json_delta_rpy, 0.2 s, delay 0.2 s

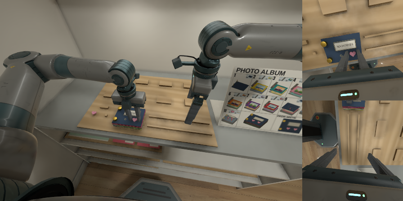R 447 -101 167, 1 0 -100, 99 -14 1, 128. L 431 140 60, 0 -5 -100, -3 -100 5, 32. Base. Head 9 47. Camera 134 12 525, 67 10 -73, 15 -99 0

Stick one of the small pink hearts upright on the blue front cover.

{"left": {"position": {"x": 0.0, "y": 0.1, "z": 8.6}}}
